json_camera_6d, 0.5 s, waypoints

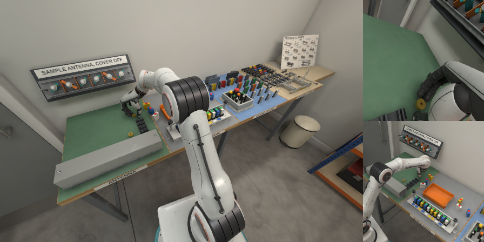R -309 -43 871, -2 70 72, -96 -22 19, 34, tips 21 39 176, 34 94 178, 9 94 178, -14 57 94, -30 55 85. Base. Camera 611, 0 -70 -71
{"arm": {"position": [-0.309, -0.043, 0.871], "rotation": [-0.293, 0.681, -0.671, -0.956, -0.222, 0.192], "gripper": 0.034, "thumb": [0.021, 0.039, 0.176], "index": [0.034, 0.094, 0.178], "middle": [0.009, 0.094, 0.178], "ring": [-0.014, 0.057, 0.094], "little": [-0.030, 0.055, 0.085]}, "base": [0.000, 0.000, 0.000]}

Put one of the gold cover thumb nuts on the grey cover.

{"arm": {"position": [-0.308, -0.042, 0.872], "rotation": [-0.292, 0.682, -0.670, -0.956, -0.223, 0.191], "gripper": 0.026, "thumb": [0.021, 0.044, 0.177], "index": [0.034, 0.090, 0.178], "middle": [0.009, 0.089, 0.178], "ring": [-0.014, 0.057, 0.094], "little": [-0.030, 0.056, 0.085]}, "base": [0.000, 0.000, 0.000]}
